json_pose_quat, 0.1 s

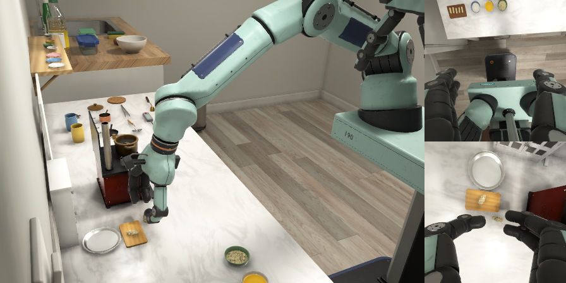R 795 -184 48, 25 -13 -96, 6 -99 15, 34, tips 0 -29 158, 15 27 160, -15 27 160. L 362 70 415, 0 0 -100, 0 -100 0, 152, tips 0 92 177, 15 -91 178, -15 -91 178. Camera 966 552 613, -38 -81 -45, -91 41 4
{"right": {"position": [0.795, -0.184, 0.048], "rotation": [0.073, 0.989, 0.040, 0.124], "gripper": 0.034, "thumb": [0.000, -0.029, 0.158], "index": [0.015, 0.027, 0.160], "middle": [-0.015, 0.027, 0.160]}, "left": {"position": [0.362, 0.070, 0.415], "rotation": [0.000, -1.000, 0.000, 0.000], "gripper": 0.152, "thumb": [0.000, 0.092, 0.177], "index": [0.015, -0.091, 0.178], "middle": [-0.015, -0.091, 0.178]}}

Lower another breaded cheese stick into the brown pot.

{"right": {"position": [0.796, -0.190, 0.034], "rotation": [0.074, 0.989, 0.040, 0.126]}, "left": {"position": [0.362, 0.070, 0.416]}}
